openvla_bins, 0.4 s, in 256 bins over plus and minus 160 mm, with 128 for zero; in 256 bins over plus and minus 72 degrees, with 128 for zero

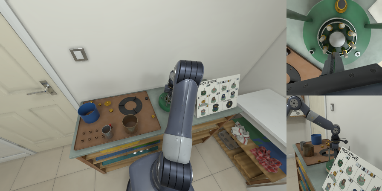R 225 20 878, 0 71 70, 97 17 -18, 8. Base. Head -16 45. Camera 747, 0 -70 -71

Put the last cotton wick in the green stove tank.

128 128 128 128 128 128 50 128 128 128 128 128
